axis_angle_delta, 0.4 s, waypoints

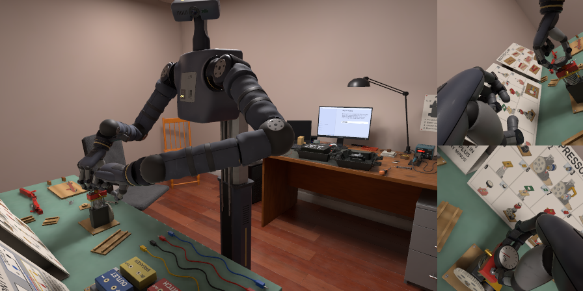R 491 -55 1016, -1 0 -100, 89 45 -1, 33, tips 15 22 124, 24 70 125, 6 70 125, -9 41 57, -21 41 52. L 497 183 1073, 28 -49 -82, -41 71 -57, 11, tips 18 -28 106, 18 -66 108, 7 -43 75, -10 -40 66, -21 -39 60. Base. Camera 637 977 1383, -54 -81 -23, -83 56 -2

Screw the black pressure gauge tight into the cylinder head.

right position: 0.2 0.0 0.1; rotation: -0.01 -0.01 -1.00 34.7; gripper: 2.0; thumb: 0.1 0.0 0.0; index: 0.0 0.1 0.0; middle: 0.0 0.1 0.0; ring: 0.0 0.0 -0.1; little: 0.0 0.0 0.0
left position: 0.1 0.0 0.0; gripper: 1.1; thumb: 0.0 0.0 0.0; index: 0.0 0.1 0.0; middle: 0.0 0.0 -0.1; ring: 0.0 0.0 0.0; little: 0.0 0.0 0.0
base: 0.0 0.0 0.0
